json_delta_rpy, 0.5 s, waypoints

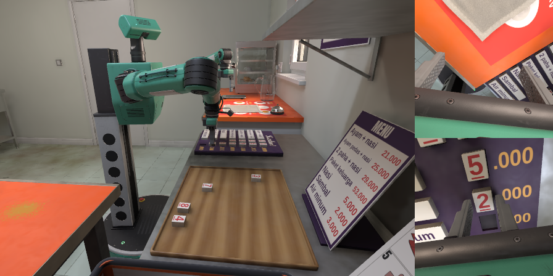R 420 -163 49, 0 0 -100, -13 -99 0, 34. L 520 242 254, 0 -1 -100, 56 -83 0, 110. Base. Camera 376 -1247 424, 2 95 -32, 100 -2 -2

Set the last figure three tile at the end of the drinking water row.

{"right": {"position": {"x": 28.5, "y": -60.7, "z": 20.0}, "rotation": {"roll": 0.0, "pitch": 0.1, "yaw": 0.3}, "grip": 0.36}, "left": {"position": {"x": 0.0, "y": -0.7, "z": 0.5}}, "base": {"forward": 0.1, "left": 0.6, "turn_left": 0.0}}
